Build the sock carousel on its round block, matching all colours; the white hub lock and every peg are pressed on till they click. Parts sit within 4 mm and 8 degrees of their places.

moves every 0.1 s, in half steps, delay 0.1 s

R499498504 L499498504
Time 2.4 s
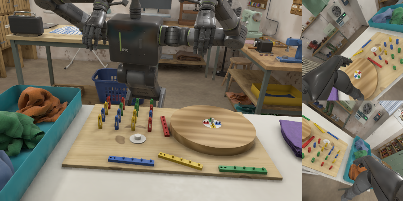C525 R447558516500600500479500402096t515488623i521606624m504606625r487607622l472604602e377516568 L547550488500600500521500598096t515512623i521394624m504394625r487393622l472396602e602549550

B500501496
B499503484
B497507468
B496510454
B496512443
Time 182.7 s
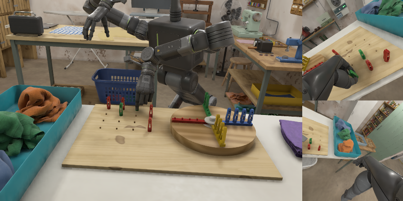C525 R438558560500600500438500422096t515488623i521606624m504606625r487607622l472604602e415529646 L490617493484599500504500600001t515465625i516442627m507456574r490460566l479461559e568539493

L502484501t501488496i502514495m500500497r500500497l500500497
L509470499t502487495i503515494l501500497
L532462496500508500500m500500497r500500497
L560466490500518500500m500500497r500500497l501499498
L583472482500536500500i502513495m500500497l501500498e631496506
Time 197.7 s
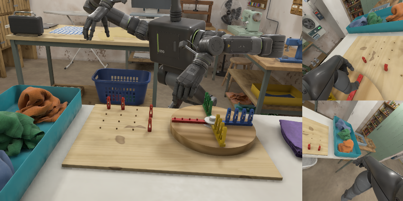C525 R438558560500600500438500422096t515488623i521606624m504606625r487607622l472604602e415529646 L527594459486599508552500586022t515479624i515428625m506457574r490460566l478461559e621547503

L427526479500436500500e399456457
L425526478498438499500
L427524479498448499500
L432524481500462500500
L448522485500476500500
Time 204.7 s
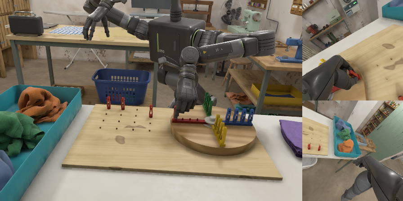C525 R438558560500600500438500422096t515488623i521606624m504606625r487607622l472604602e415529646 L528606456484599497496502600002t515467624i516444626m506455563r490458556l478458551e612545498

L502498501t500502500i500498500
Lt500503500i499497500
Lt500508500i499488499m500500502r500501504l501502502
Lt500512500i499484499m500501507l501503503
Lt500509500i499487500m500500506r500503504l500501504
Lt500504500m500500503r500501505l500501503
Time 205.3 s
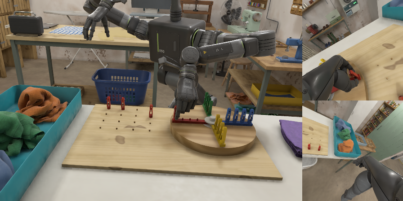C525 R438558560500600500438500422096t515488623i521606624m504606625r487607622l472604602e415529646 L528606456484599497496502600018t515477624i516431625m506456567r490459560l479461553e612545498

Lm500501504
Lm500501504r500499503l500500502
Lm500501504r500500502l500500502
Lm500500502r500500502
L499496502m500499502r500500502l501500502
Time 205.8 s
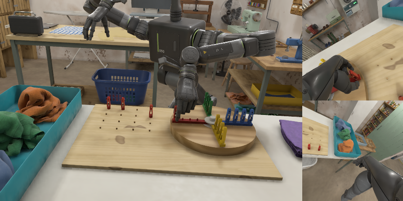C525 R438558560500600500438500422096t515488623i521606624m504606625r487607622l472604602e415529646 L528606456484599497496502600021t515479624i515427626m506457573r490460565l478461557e612545498

L499492502
L501484503l501500502
L501470503l500500501
L501452503e502484505
L499432502e503474508
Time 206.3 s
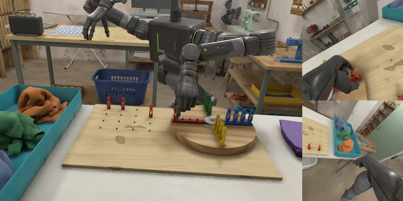C525 R438558560500600500438500422096t515488623i521606624m504606625r487607622l472604602e415529646 L528603456484599497496502600022t515479624i515427626m506456574r490460566l479461559e612544499

L482436519
L452460550500502500500
L424490575503506499500
L412510585503508499500e422470479
L418524581503508499500e419472482
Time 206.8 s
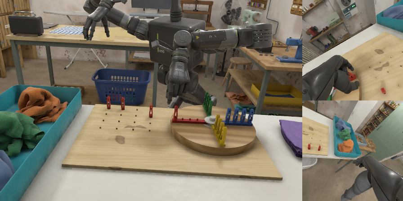C525 R438558560500600500438500422096t515488623i521606624m504606625r487607622l472604602e415529646 L516594468484599499499501600022t515479624i515427626m506456574r490460566l479461559e602537497

L434532568
L455540549502504501500
L474540526
L490532513
hold
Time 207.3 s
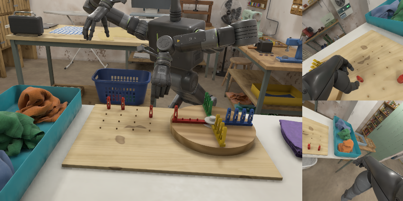C525 R438558560500600500438500422096t515488623i521606624m504606625r487607622l472604602e415529646 L505603479484599500502500600022t515479624i515427626m506456574r490460566l479461559e590536494

L501502503
hold
hold
L500518500t500495500i500506500
L500540500
L502554501t500495500i500506500
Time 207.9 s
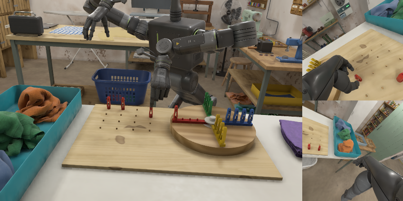C525 R438558560500600500438500422096t515488623i521606624m504606625r487607622l472604602e415529646 L505606479484599500502500600019t515477624i515430626m506456574r490460566l479461559e590537494

L502550501500498500500t500495500i500506500e488518493
L501538503t500496500i500506500
L501526503t500496500i501507500
L501514503t500496500i501507500
L502506501t500496500i501507500
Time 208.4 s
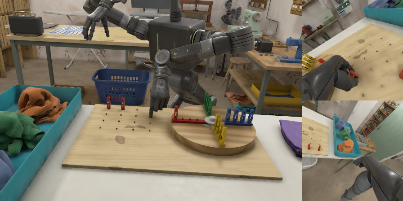C525 R438558560500600500438500422096t515488623i521606624m504606625r487607622l472604602e415529646 L505616479484599500501500600007t515470624i516439626m506456574r490460566l479461559e587542492

Lt500495500i501507500
Lt500495500i500503500
Lt500495500i500501499
L501496503t500497499i501507498
L501486503t500493497i502513496m500500498r500499498l500500499
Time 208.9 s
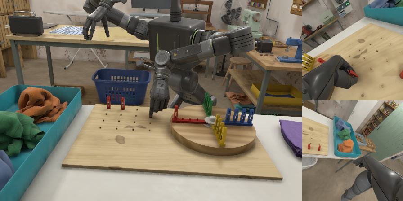C525 R438558560500600500438500422096t515488623i521606624m504606625r487607622l472604602e415529646 L505617479484599500501500600001t515465625i516443626m506456574r490460566l479461559e587542492

L502470501t501489496i503518494m500500497r500500497l501500497
L508454497t501487496
L520440489t501486495m500500497r500500497
L538434476498498499500i502514495m500500497r500500497l501500498e550476516
L554430463t502486496m500500497l501500498e561482520
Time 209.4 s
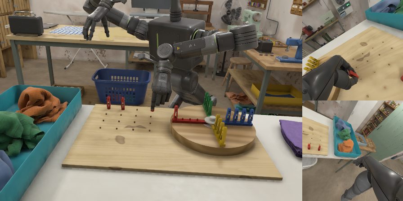C525 R438558560500600500438500422096t515488623i521606624m504606625r487607622l472604602e415529646 L508608477484599500501500600000t515466624i517446626m506456571r490460563l479461556e591540493

L567426452498496499500m500500497r500500497l500500498e578486525
L578424445500494500500i501515494m500500497l500500498
L584428441500494500500
L584440441500494500500m500500497r500499497l500499498
L575478448498496499500
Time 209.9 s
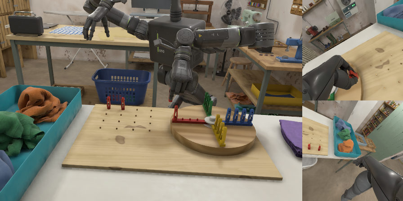C525 R438558560500600500438500422096t515488623i521606624m504606625r487607622l472604602e415529646 L527589463484599499497501600000t515466625i516446626m506456566r490460559l479461553e613539500

L560522457498496499500
L536554476t503486496i502514495m500499498r499499499l500499499e523524507
L515560491
L502552501498498499500
L501538503r500499499l500499499
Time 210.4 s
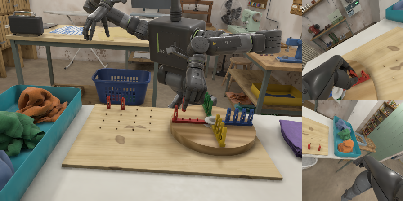C525 R438558560500600500438500422096t515488623i521606624m504606625r487607622l472604602e415529646 L535599456485599498495501600001t516466625i516446626m506455563r490459557l478459552e618545502

L501518503
L501506503
hold
hold
hold
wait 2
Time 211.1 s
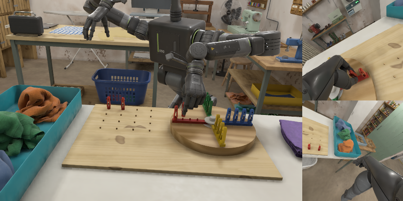C525 R438558560500600500438500422096t515488623i521606624m504606625r487607622l472604602e415529646 L535602456485599497494502600001t516466625i516446626m506455563r490458556l478458551e618545502

L499496504
hold
L499496504
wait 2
L502502501499508502500
L502508501499512504500
L503512499499510504500
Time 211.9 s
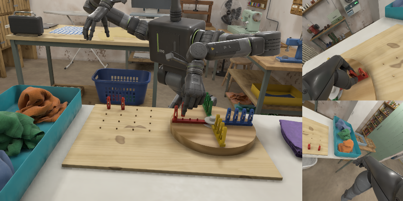C525 R438558560500600500438500422096t515488623i521606624m504606625r487607622l472604602e415529646 L535603456484599498497502600001t516466625i516446626m506455563r490458556l478458551e619546502

L502512501e506516500
L499512502e501518496
L501516503e499514497
L501520503e498504499
L503524503
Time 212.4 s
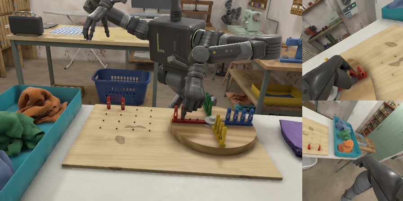C525 R438557560500600500438500422096t515488623i521606624m504606625r487607622l472604602e415528646 L535605456482598497500503600000t516466625i516446626m506455563r490458556l478458551e620549502

L501524503
hold
hold
hold
L501506503t500493498i501507498
L501498503t500501500i500501500
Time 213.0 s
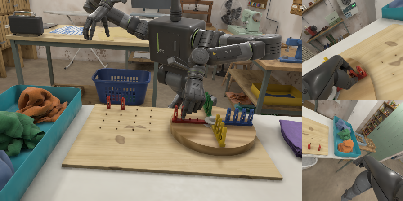C525 R438558560500600500438500422096t515488623i521606624m504606625r487607622l472604602e415529646 L535607456482598497500503600001t516466625i516445626m506455563r490458556l478458551e620549502

L502496501i500499500
Lt500502500i500499500
L501496503t500502500i500498500
L501492503t500502500i499496500
L501478503t500507499i498485498m500501504r500500503l500501503
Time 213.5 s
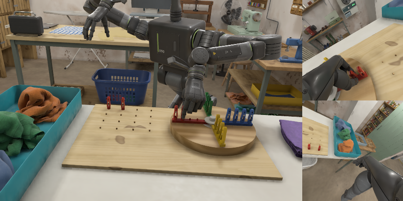C525 R438558560500600500438500422096t515488623i521606624m504606625r487607622l472604602e415529646 L535606456483598498500502600004t516470625i516446626m506455563r490458556l478458551e620549502

L501462503t500513499i499481497m500500506r500501504
L501442503i499481497m500501504r500503505l501502506
L495430507t500506500i500490500m500502505r500501506l500501503
L470434520t500499500i500498501m500501505l500500503
L439450538i500502501m500500505r500499503l500500502e452460481
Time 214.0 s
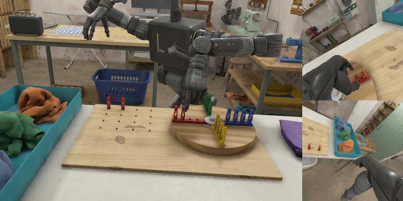C525 R439557560500600500438500422096t515488623i521606624m504606625r487607622l472604602e415529646 L534593457482598498500502600024t516481624i515426625m506457571r490460563l478460556e620546502

L408480556501502498500t499498500m500499503r500500502e421452470
L391506568m500500502e399454466
L384522574501502498500r500500501l501500501e384464466
L385524572503502499500r500500501e379470473
L386524573
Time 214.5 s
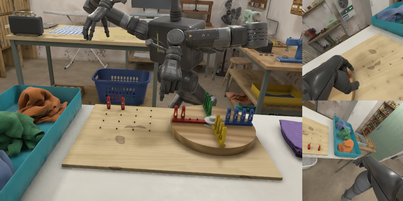C525 R438558560500600500438500422096t515488623i521606624m504606625r487607622l472604602e415529646 L508594473484599498502502600022t515479624i515427625m506457574r490459566l479460558e595536495

L386524573502502501500l500501501
L391522568500502500500
L398520565e379494505
L413518555502502501500e396494512
L429516547e418502510
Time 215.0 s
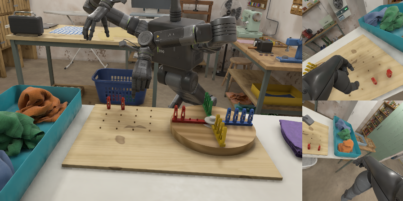C525 R438558560500600500438500422096t515488623i521606624m504606625r487607622l472604602e415529646 L485600488484599499503501600022t515479624i515427625m506457574r490460566l478461559e570534494

L450516534e438510509
L468516521
L485512509
hold
L502498501
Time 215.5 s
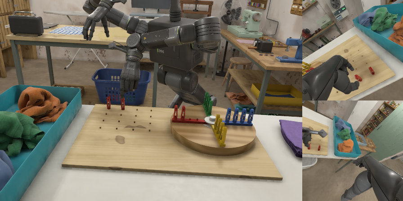C525 R438558560500600500438500422096t515488623i521606624m504606625r487607622l472604602e415529646 L474604494484599500503500600022t515479624i515427625m506457574r490460566l478461559e556536496

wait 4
L505500498
hold
hold
hold
L502518501500502500500t500498500i500502500
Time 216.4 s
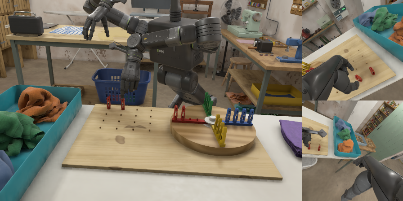C525 R438558560500600500438500422096t515488623i521606624m504606625r487607622l472604602e415529646 L475604494484599500503500600022t515479624i515427625m506457574r490460566l478461559e557536496

L502540501t500496500i500505500
L502554501501502498500t500496500
L502550501t500496500i500505500
L502538501t500496500i500505500
L502526501i500505500e494510500
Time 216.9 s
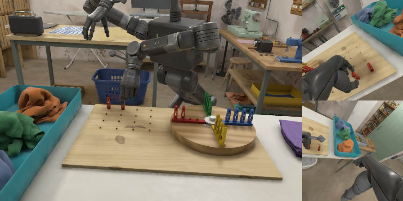C525 R438558560500600500438500422096t515488623i521606624m504606625r487607622l472604602e415529646 L475614494485599501505500600015t515475624i515432625m506457574r490460566l478461559e555542495

L502514501t500497500i500505500
L502506501t500496500i500505500
Li500505500
Lt500496500i501505500
Lt500496500i501505500
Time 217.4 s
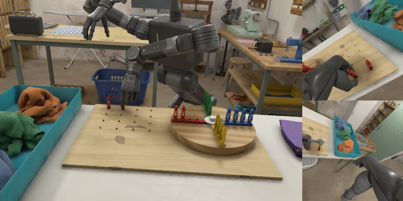C525 R438558560500600500438500422096t515488623i521606624m504606625r487607622l472604602e415528646 L475617494485599501505500600007t515470624i515439626m506457574r490460566l478461559e554543495

Lt500496500i501505500
Lt500496500i500501500
L504496501t500496500
L504484501t500498500i500505499
L507468499t500495498i501511497m500500498r500500499l500500499
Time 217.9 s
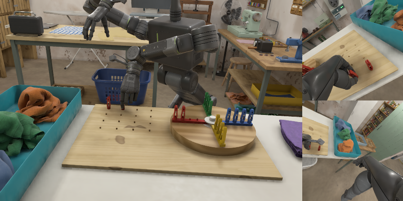C525 R438558560500600500438500422096t515488623i521606624m504606625r487607622l472604602e415528646 L475617494485599501505500600001t515465624i516442626m506457574r490460566l478461559e554542495

L524456488t501490497i503515495m500500497r500500497l501500497
L547454476t501487495i502514494m500500497
L573454463t501485495i502513495m500500497r500500497l501499497e584474491
L590452452499498502500t502485495m500500497r500500497l501499497e601474496
L604450445499496502500t502487496m500500497
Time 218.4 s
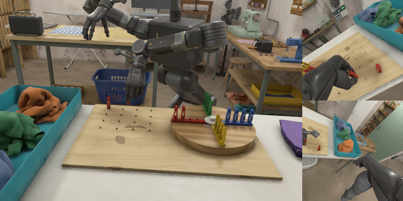C525 R438558560500600500438500422096t515488623i521606624m504606625r487607622l472604602e415528646 L485607488485599501504500600000t515465624i516445625m506457570r490460563l479461556e570536493

L610448441500496500500m500500497r500500497l500500498
L612448442498496499500m500500497r500500497l500500498
L612444442498494499500e625502520
L612446442t502487496m500500497r500499497l500499498e618508528
L612448442500494500500e612518532
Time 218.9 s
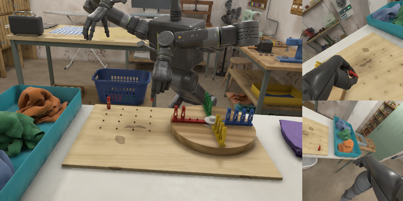C525 R438558560500600500438500422096t515488623i521606624m504606625r487607622l472604602e415528646 L509595475484599499501501600000t515465624i516445626m507456566r490460559l479460553e595536495

L613450440e608526537
L612460442498496499500m500499498r499499499l500499499
L603496447498496499500
L584532456498496499500
L552562472500496500500r500498499
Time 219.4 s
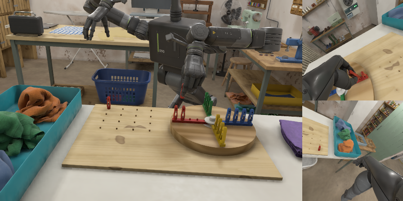C525 R438557560500600500438500422096t515488623i521606624m504606625r487607622l472604602e415529646 L535586460483599498497502600000t515465624i516445626m507455563r490458557l478459551e620543503

L522568487
L504562500
L501546503
L501524503
hold
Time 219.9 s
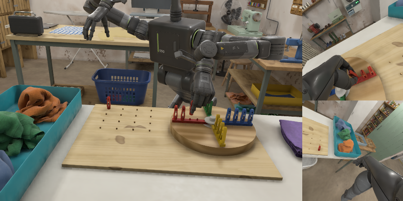C525 R438558560500600500438500422096t515488623i521606624m504606625r487607622l472604602e415529646 L542602456483599498496501600000t515465624i516445626m507455563r490457556l478458551e626551505

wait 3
L499496504
hold
L497496503
hold
L499496502
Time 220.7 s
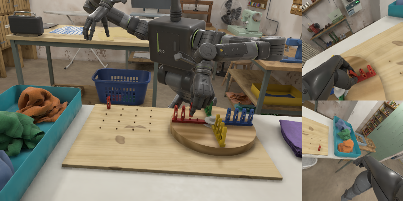C525 R438558560500600500438500422096t515488623i521606624m504606625r487607622l472604602e415529646 L542602456483599498496502600000t515465624i516445626m507455563r490457556l478458551e625551505

hold
hold
L499502504499504497500
L498508506498506495500
L498512506500506496500
L500512504e497496501
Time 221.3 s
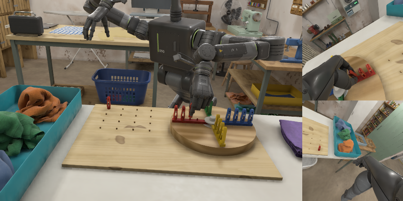C525 R438558560500600500438500422096t515488623i521606624m504606625r487607622l472604602e415529646 L542604457486599498499502600000t515465624i516445626m507455563r490457556l478458551e625551505

L501512503
L501514503
L501520503
L501524503
L501522503
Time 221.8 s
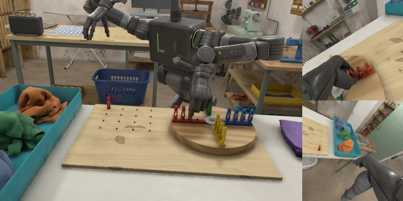C525 R438557560500600500438500422096t515488623i521606624m504606625r487607622l472604602e415529646 L542606457485599497499503600000t515465624i516445626m507455563r490457556l478458551e625551505

hold
hold
L501504503t502490497i502510497
L502498501t501497499i501503499
L502496501t500501500i500499500
Lt500501500
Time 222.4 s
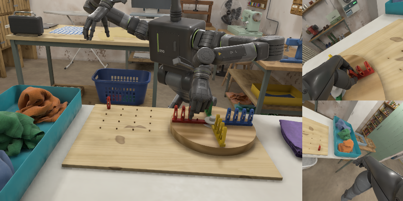C525 R438558560500600500438500422096t515488623i521606624m504606625r487607622l472604602e415529646 L542607457486599498499502600000t515465624i516444626m507455563r490457556l478458551e625551505

L501494503t500502500i499498500
L501490503t500502500i500498500
L501480503t500506500i499493500m500500502r500501501l500501501
L499466502t500511500i499487499m500501505r500501502
L499448502t500511500i499486500m500501504r500502506l501502505
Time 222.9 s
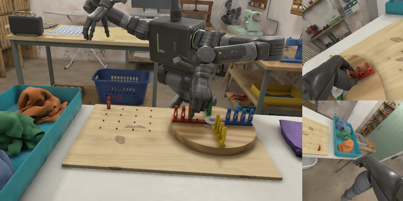C525 R438558560500600500438500422096t515488623i521606624m504606625r487607622l472604602e415529646 L542604457486599498499502600008t515470624i516439626m507455564r490457556l478459551e625550505

L496434505t500506500m500501507r500501504l501501504
L475430514t500502500i500496500r500501507e483470493
L449440525m500500506r500501505l500499503e460456482
L418468538l500500503e435452469
L394496548500502500500e414454463
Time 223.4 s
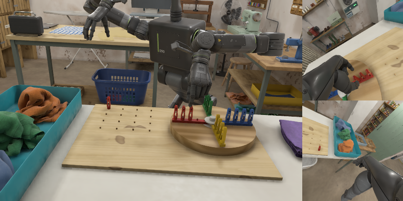C525 R439557560500600500438500422096t515488623i521606624m504606625r487607622l472604602e415529646 L536590459485599498499502600021t515479624i515428625m507457573r490460565l479460556e618543502

L383514554r500500501e395456462
L381518555l500500501e385466464
L382518556502502501500e380474471
L382518556e379476479
L383516554501504503500e373484488
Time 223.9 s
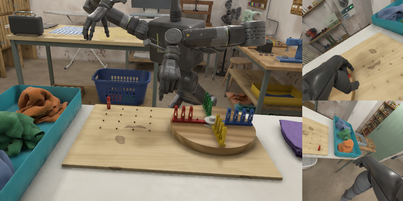C525 R438558560500600500438500422096t515488623i521606624m504606625r487607622l472604602e415529646 L507594472486599499500501600021t515479624i515428625m507457574r490460566l478460559e590534495

L383516554l501501501e377488496
L383518554e374496503
L384516552501502503500e380502510
L391518551e386510514
L401516546e399510522
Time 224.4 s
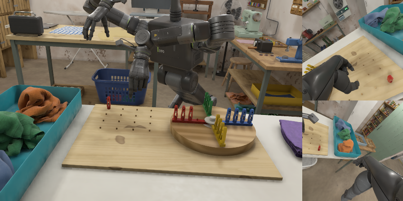C525 R438558560500600500438500422096t515488623i521606624m504606625r487607622l472604602e415529646 L478599485485599500502500600021t515479624i515428625m507457574r490460566l479461560e560534496

L415510539499502502500
L430510534
L452512524
L468514515
L486508507
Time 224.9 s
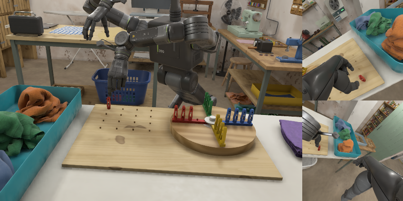C525 R438558560500600500438500422096t515488623i521606624m504606625r487607622l472604602e415529646 L460602494485599500503500600021t515479624i515428625m507457574r490460566l479461560e543537501

L497502503
hold
hold
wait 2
L504500500
hold
